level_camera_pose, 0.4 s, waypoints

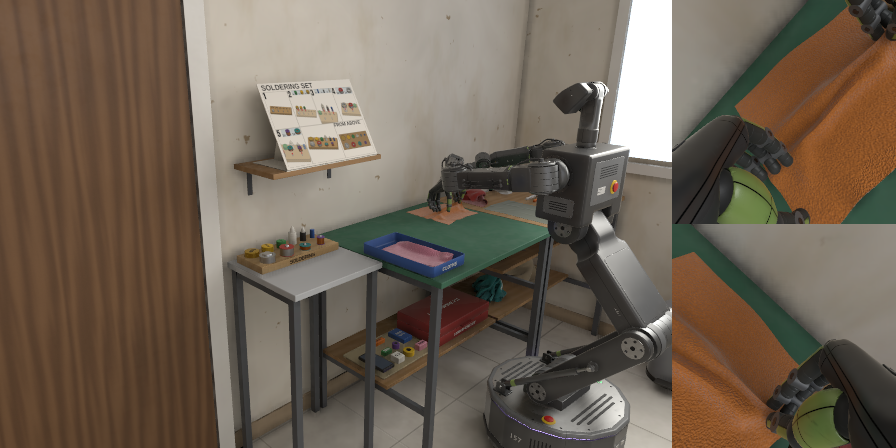R 564 668 2400, 1 100 1, -75 1 66, 0, tips 15 37 125, 22 51 126, 4 51 127, -13 47 122, -28 49 110. L 466 659 2234, 11 98 -19, 54 -22 -81, 43, tips 15 -18 125, 22 -75 126, 4 -76 125, -13 -75 122, -28 -78 109. Base. Camera 711, 0 31 95, 100 0 0
R641667850501600501425501566000t500500500i500500500m500500500r500500500l500500500 L616665808511598481554478419043t500500500i500500500m500500500r500500500l500500500 B500500500

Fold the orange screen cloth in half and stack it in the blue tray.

R641663850501600500425501566000t502521492i498489495m501492496l500501500 L607666818512597481556478421043t500499500
